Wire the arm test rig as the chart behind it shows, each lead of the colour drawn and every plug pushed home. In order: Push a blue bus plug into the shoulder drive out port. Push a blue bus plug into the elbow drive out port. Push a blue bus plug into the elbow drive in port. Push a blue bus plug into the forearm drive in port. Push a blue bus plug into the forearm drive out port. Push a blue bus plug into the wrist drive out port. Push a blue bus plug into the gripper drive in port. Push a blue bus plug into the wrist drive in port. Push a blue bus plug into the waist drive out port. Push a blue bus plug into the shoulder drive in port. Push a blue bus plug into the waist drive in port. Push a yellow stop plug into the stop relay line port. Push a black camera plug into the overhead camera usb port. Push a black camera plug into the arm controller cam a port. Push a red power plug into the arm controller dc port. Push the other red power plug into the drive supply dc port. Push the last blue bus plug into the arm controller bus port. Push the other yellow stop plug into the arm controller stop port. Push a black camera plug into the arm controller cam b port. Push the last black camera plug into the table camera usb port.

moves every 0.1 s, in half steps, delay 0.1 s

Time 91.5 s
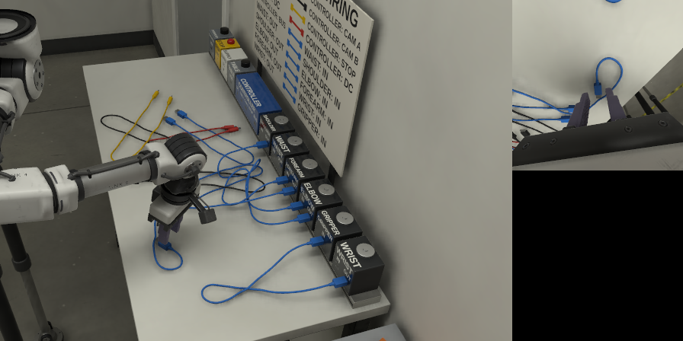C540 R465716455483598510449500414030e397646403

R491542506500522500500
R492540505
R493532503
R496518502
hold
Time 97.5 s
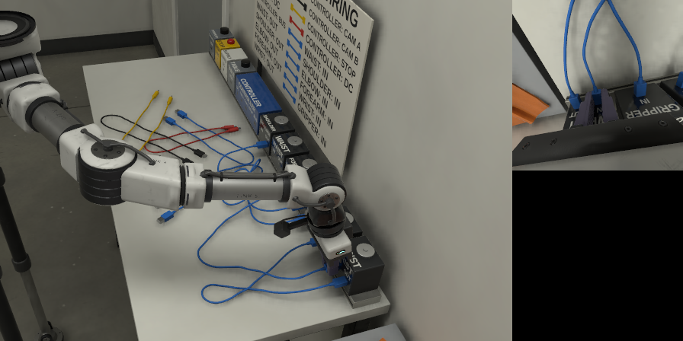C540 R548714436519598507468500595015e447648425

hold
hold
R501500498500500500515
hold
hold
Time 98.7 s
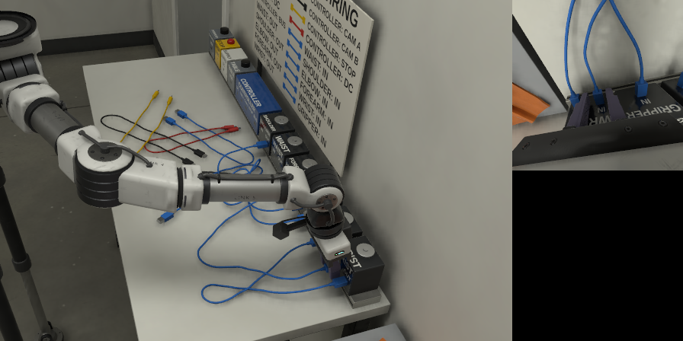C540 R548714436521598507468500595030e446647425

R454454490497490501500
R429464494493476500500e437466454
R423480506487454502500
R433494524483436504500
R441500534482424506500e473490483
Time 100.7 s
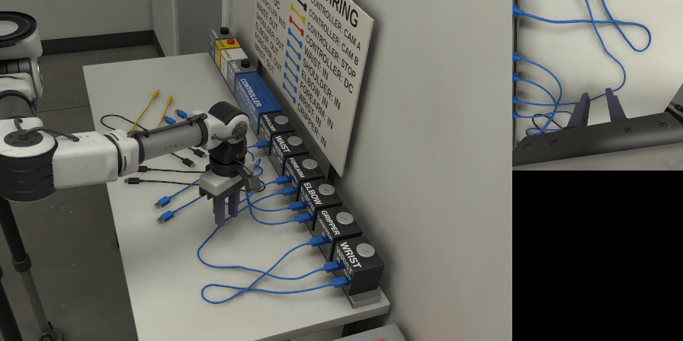C540 R494706461501600494441495419030e422633411

R443500535499424513500e497492501
R444500534498424515500
R444500534499424516500
R444500534499424516500
R443500535501424517500e509494505
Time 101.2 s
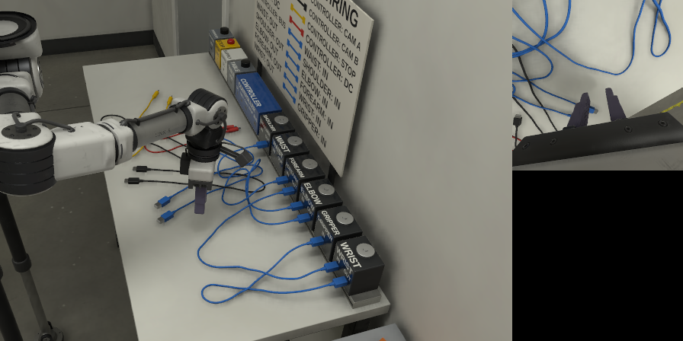C540 R478706470493599489511490401030e422631411

R443500535503424518500e508494503
R446506535503426518500e512502503
R451514531504432517500e514510504
R466526521504452512500e512516503
R481534512503474507500e509518501
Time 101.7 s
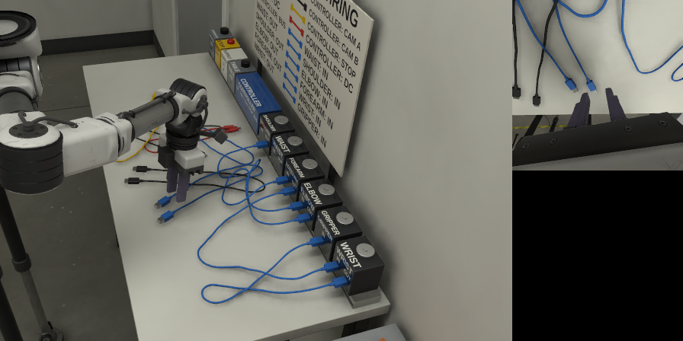C540 R466707478488598486564497423030e424631412

R492526505501490503500
hold
hold
R500500500
hold
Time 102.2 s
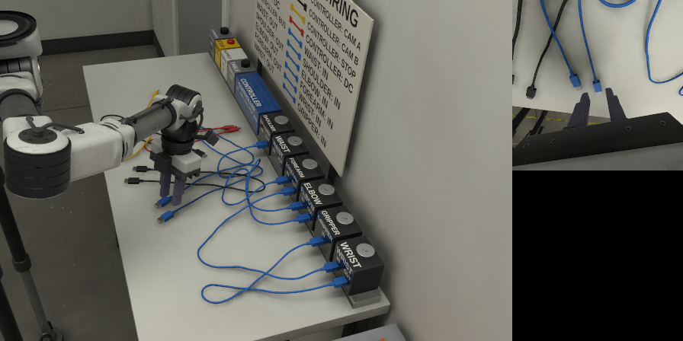C540 R464712479487598485573499432030e426633412

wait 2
R498514499
R497528498502502501500
R493544496
R493552493
R494548494
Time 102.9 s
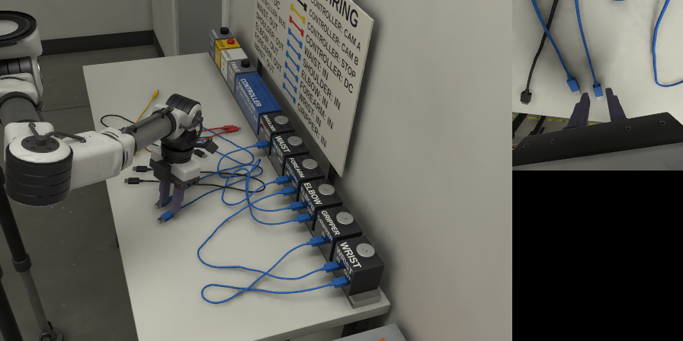C540 R462720479486598486572500431030e426638412

R496534495
R498516496
R498506499
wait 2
R500504500500502500470
hold
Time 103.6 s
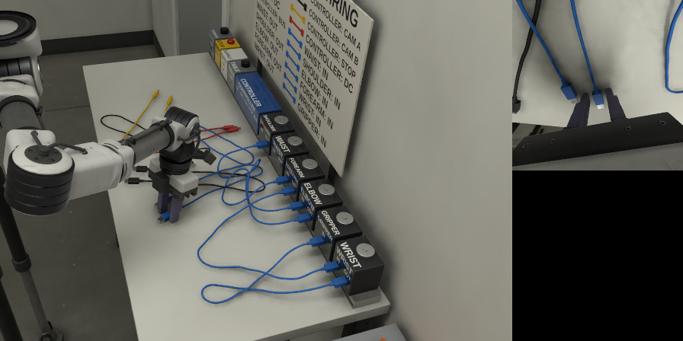C540 R462724478486598486572500431030e425640411

hold
hold
hold
hold
R503492499
R505474503
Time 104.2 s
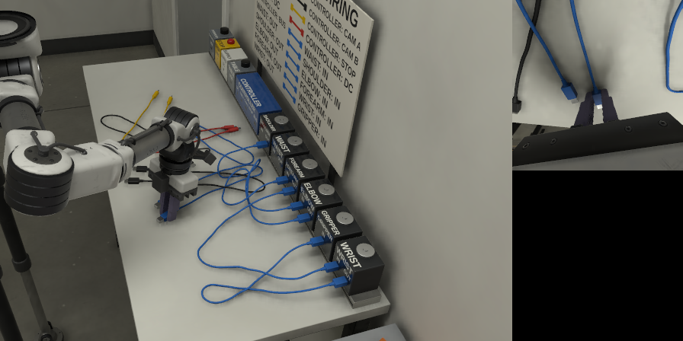C540 R462724478486598487572501430015e425640411

R514448511e511468509
R525426520e521456515
R537426528498516496500
R542444531496544491500
R540470527497564486500
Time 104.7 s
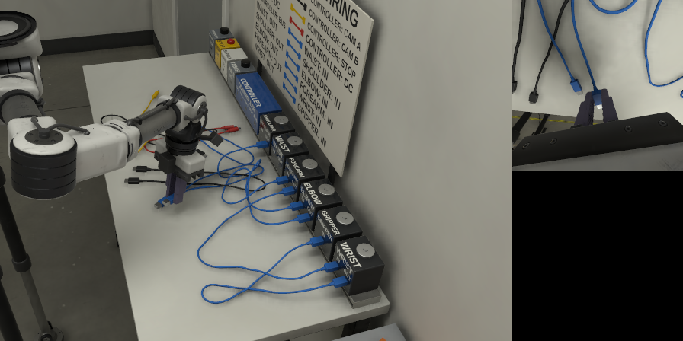C540 R468710482487598486567498426015e430632415

R536490525498572485500e520494513
R531500522499574483500e518496513
R530502521499576483500e516496512
R530500521499576483500
R530500521501574484500
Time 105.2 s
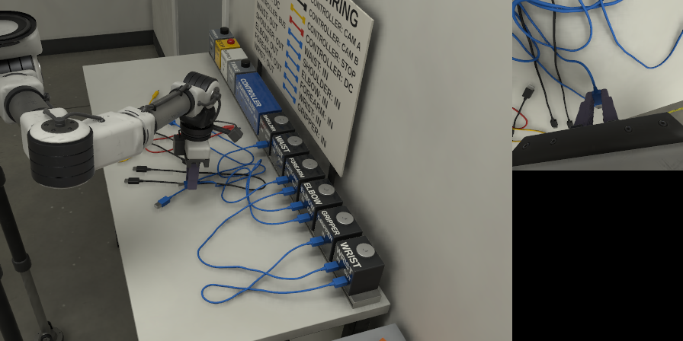C540 R476707488493599491509491401015e435631418

R531502522502574485500
R530502521504574486500e516504512
R530502521503576488500e518496513
R530500521503576488500
R530500521506576487500
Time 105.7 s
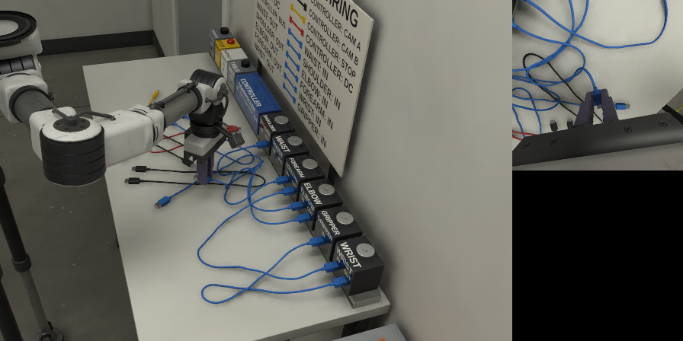C540 R484708493500600494446495416015e439632420

R530500521507576488500
R530500521507576488500e516506512
R531500522508576491500e518502513
R530500521508574491500e516502512
R530502521511574490500e514508511
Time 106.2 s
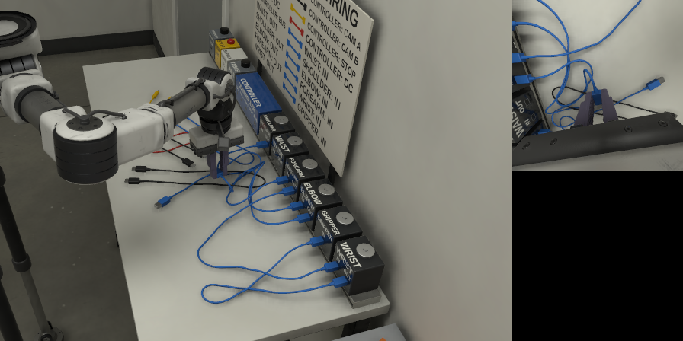C540 R491708499506600498406505466015e443634423

R530502521511576490500
R530500521512576491500
R530500521513574494500
R530500521515574495500e514512511
R530500521516576493500e513508510
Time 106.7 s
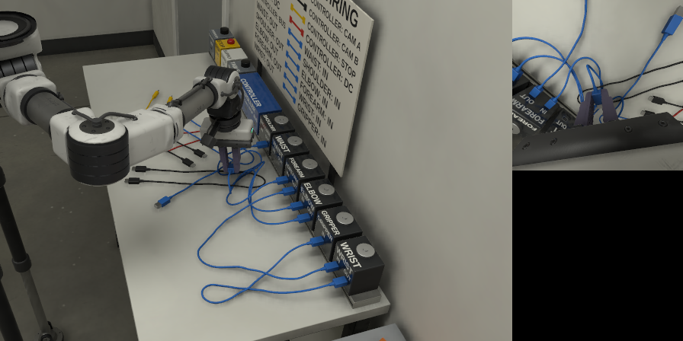C540 R498708504512599501405511530015e446637425

R530500521516576493500
R530502521518574494500
R530502521518574497500
R533506523518570497500e517518515
R542516524517562496500
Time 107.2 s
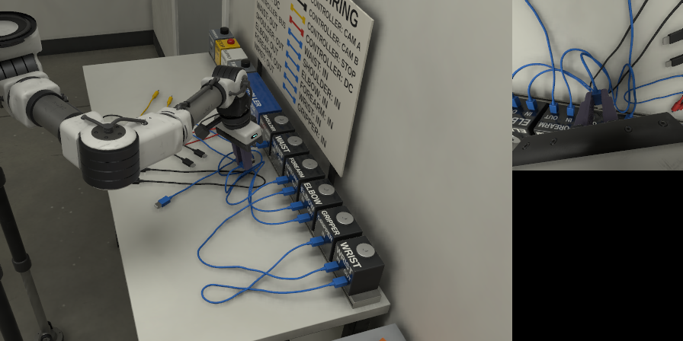C540 R506708509518598505444506583015e450642428

R543526522513546498500
R539532517507524500500
R527526510503508499500
hold
hold
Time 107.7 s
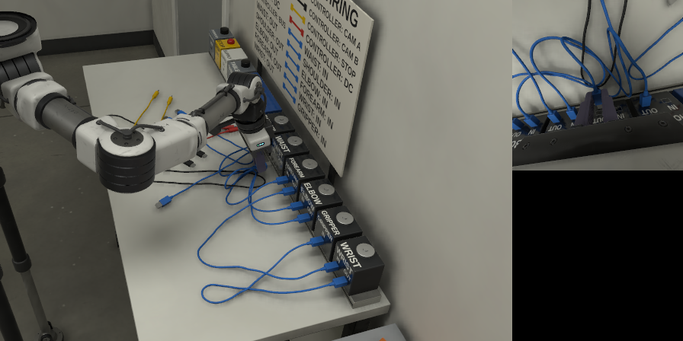C540 R515714513521598507468500595015e454647433

hold
R500500500
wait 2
R512500496
R524500491
R526500495
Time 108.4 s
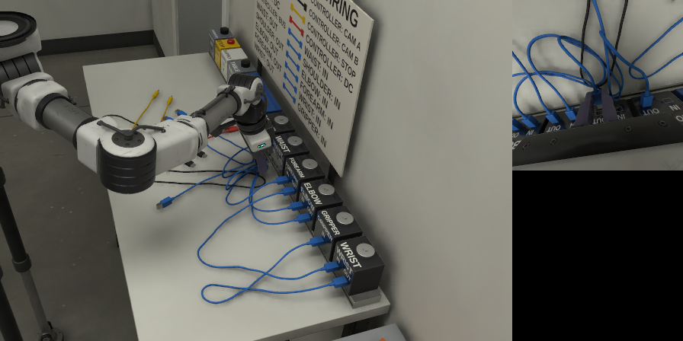C540 R516714513521598507468500595015e454647433

R521500501
R517500506
R520500505
R525500506e512494515
R525500506
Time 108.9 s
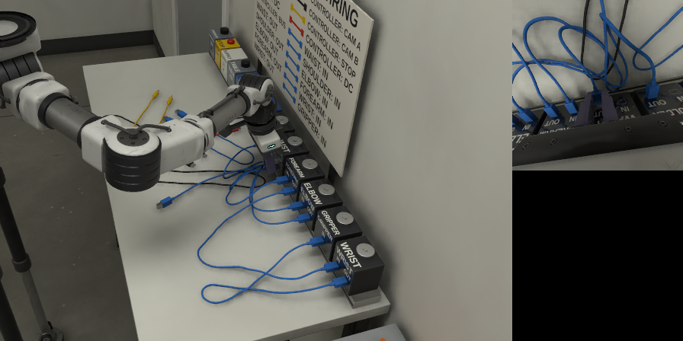C540 R521714513520598507468500595015e457647436

R520500505
hold
hold
R506500499
R499500497
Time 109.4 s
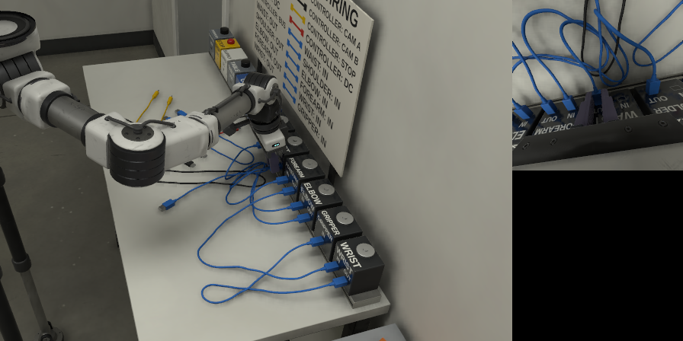C540 R522714514519598506468500595015e457647437

hold
R498500499
hold
hold
R498500499500500500515
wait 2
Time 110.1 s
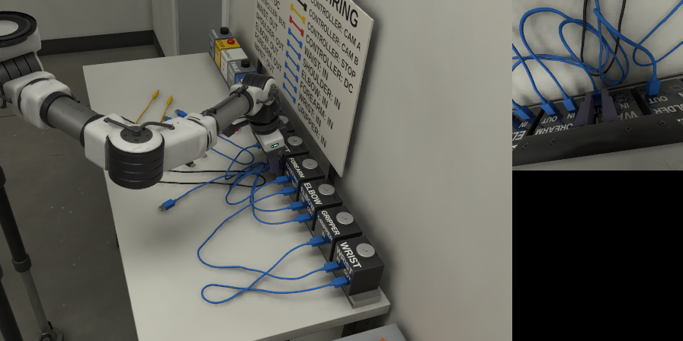C540 R522714514521597507468500595015e457647436

hold
hold
R500500500
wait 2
R494482499
R483464494500498500500
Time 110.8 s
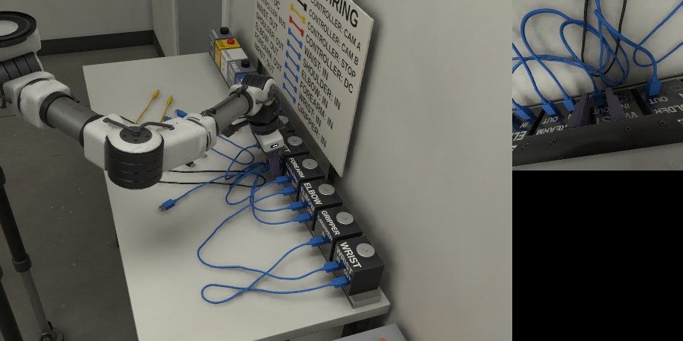C540 R522714513521598507468500595030e457647436

R458456484497488501500
R437466477493474500500e465466462
R438480475487454502500
R449494480483436504500
R461500483481426505500
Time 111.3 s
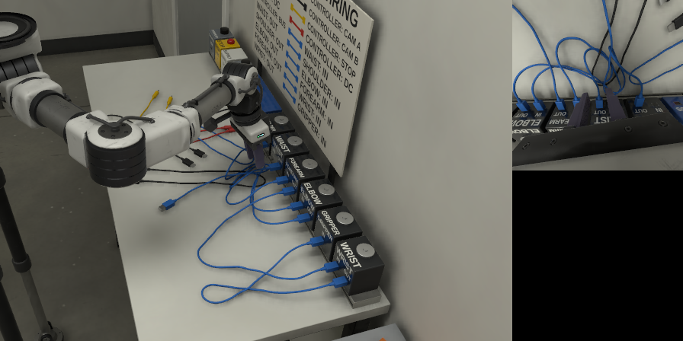C540 R509706509519598506442506581030e450640429

R463502484481424505500e489482491
R463500484482424506500e489480491
R463500484484424507500e487478490
R462502486486424508500
R463500484486424508500
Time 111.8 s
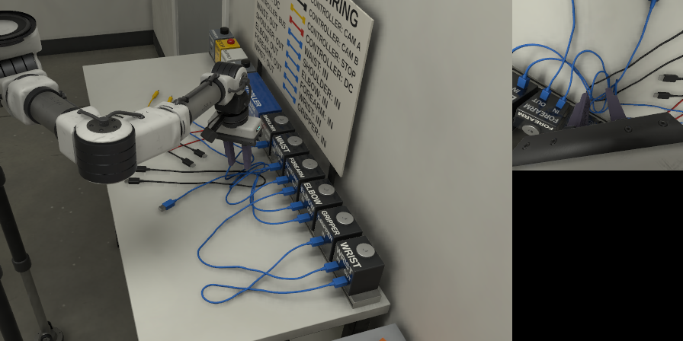C540 R500706505512599502404511527030e447636426

R463500484486424508500
R465500485489424507500e486486489
R463500484490424508500
R463500484489424510500
R463500484491424511500
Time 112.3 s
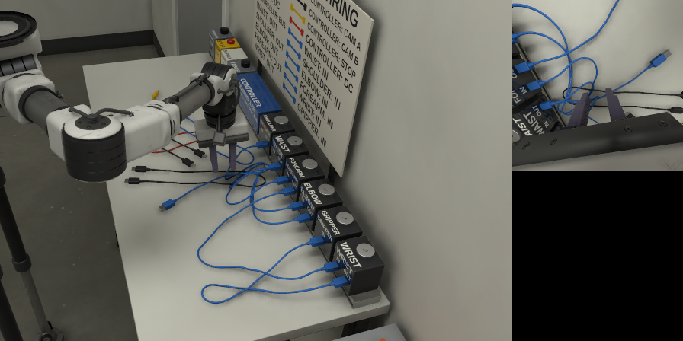C540 R490706501506600498408504462030e443634423

R465500485491424511500e490488494
R463500484494424510500e486490492
R463500484494422510500e486490492
R463500484496422514500
R463500484496424514500
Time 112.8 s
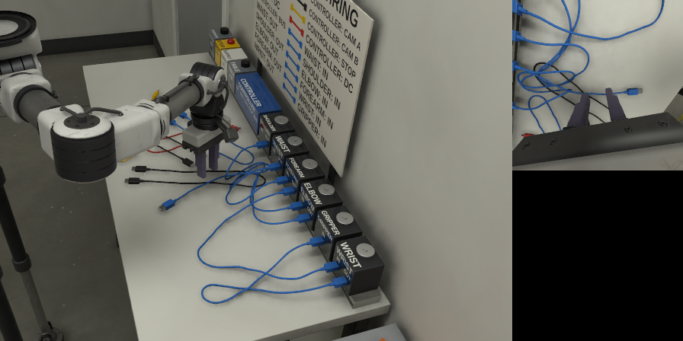C540 R481706497499600494451494413030e440632421

R463500484498424515500
R463500484499424513500e486496492
R463500484499424513500e486494492
R463498484499424516500e488496493
R463500484501424517500e488504493
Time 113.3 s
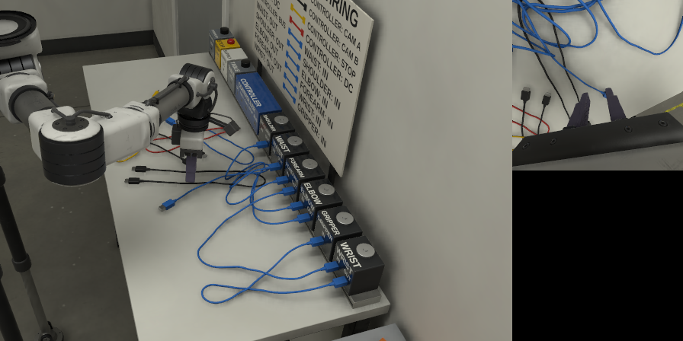C540 R472706493493599490516491402030e437632419

R465500485501424517500e487502490
R465506485504426517500e486508489
R466514486504432517500e491510495
R476526490503452511500
R487534494500472507500
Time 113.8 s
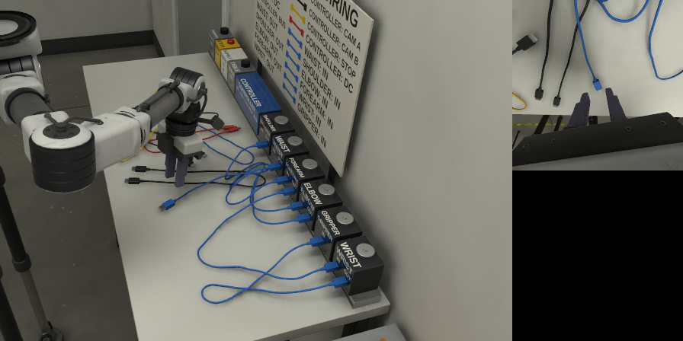C540 R464709490487598486568499427030e434634417

R494526499
hold
hold
hold
hold
R499514497
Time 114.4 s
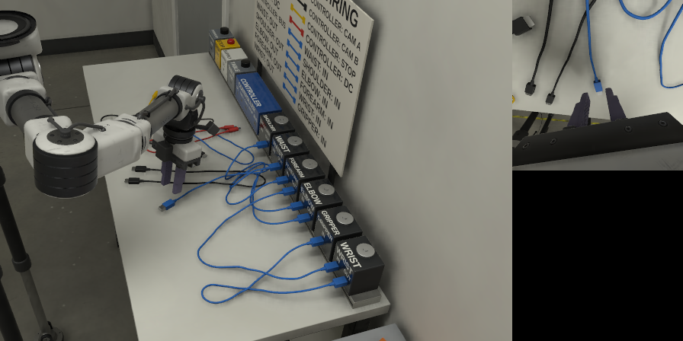C540 R463712489486598486571500430030e434636417

R498528496
R494546494502502501500
R494552494
R494546494
R496532495
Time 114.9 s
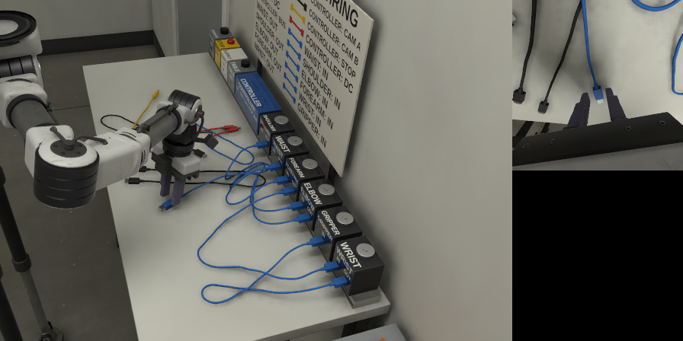C540 R462722488485598486571501429030e434642416

R498518496
hold
hold
R500504500500500500470
hold
hold
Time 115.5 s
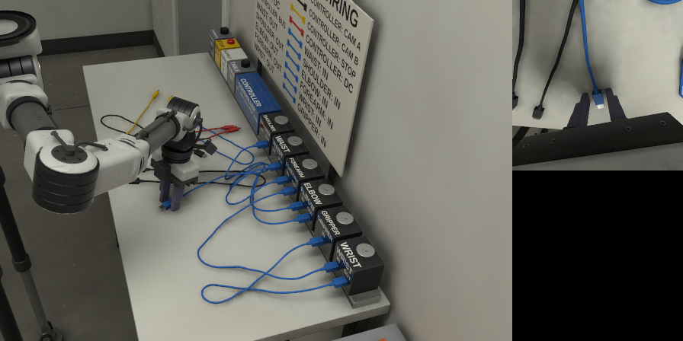C540 R461724488486598487571501429030e433643416

hold
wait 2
R500500500
R503484502
R507462507e503474502
R515436521499502497500e516462512
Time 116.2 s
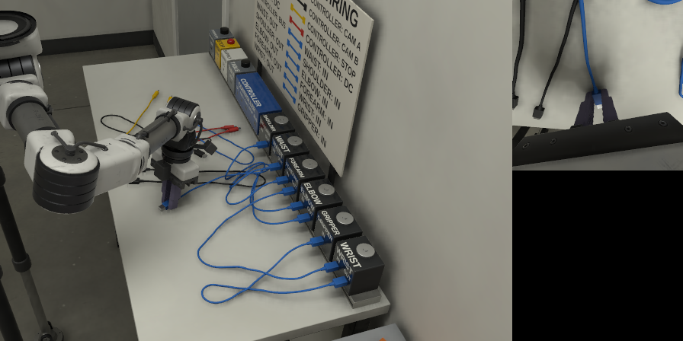C540 R462722488486598486571501429015e434641416

R521422534499508497500e527458521
R528434543497528493500
R531458545497552489500
R529482544498568485500
R527494540496574483500e528492520
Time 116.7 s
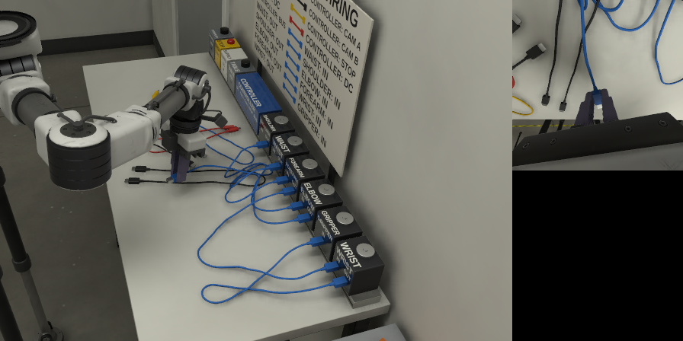C540 R467708496488598487557496418015e440635421

R525500536498576485500e526490523
R523502535499574483500
R524502534501574484500
R526500535501574484500
R525500536501576487500e523500519
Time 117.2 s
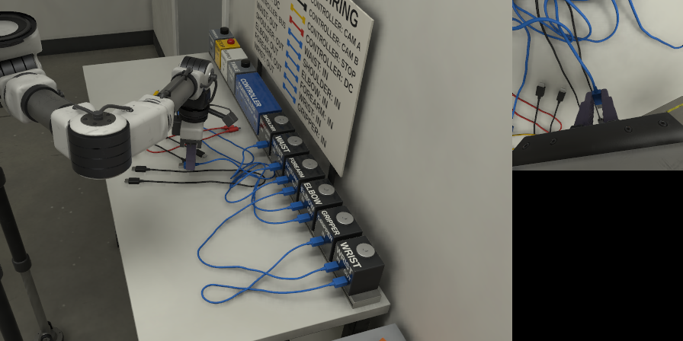C540 R473707505495599491495491401015e446634426

R523502535503576488500e523496524
R523502535506576487500
R523502535506574487500
R525500536505574489500
R525500536506574490500e521500523
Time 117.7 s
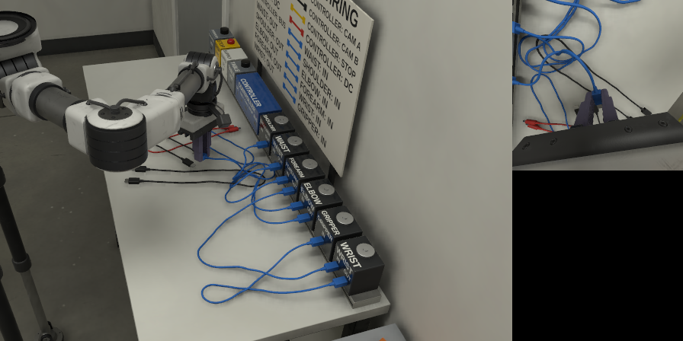C540 R480708515502600495430498428015e453635433

R523500535509576489500
R524500534509576489500
R524502534510576492500
R525502536510574492500e520508522
R525500536512574491500e519506526
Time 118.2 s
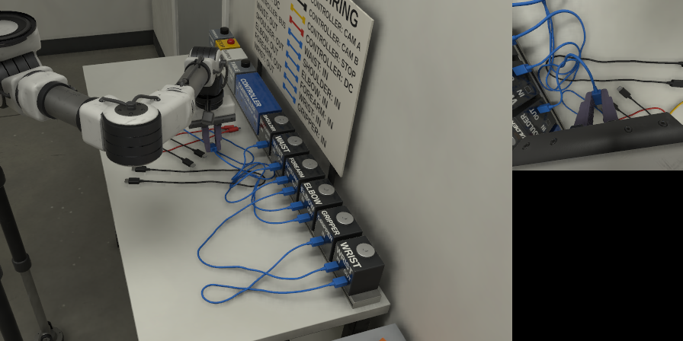C540 R485708523507600498402507479015e457636437

R523500535512574491500e517504522
R523500535514576492500
R523502535515576495500
R523500535517574496500
R523500535517574496500e515514521
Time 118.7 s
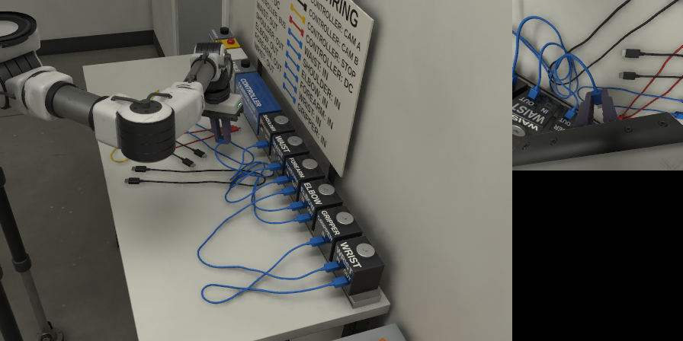C540 R491708532514599502411511543015e462639443

R523498535518574494500e514510523
R526502535518572494500e516516524
R533512534518566497500e516528527
R540522534515556498500e519526530
R538534526510534499500
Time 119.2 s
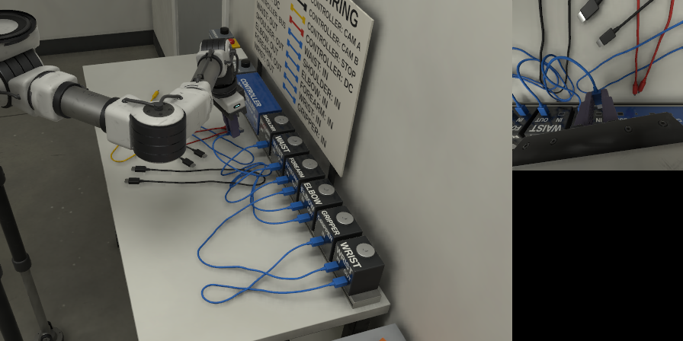C540 R499710541520598506458503591015e466645450

R532528517506514499500
R519516507
R506508501
hold
hold
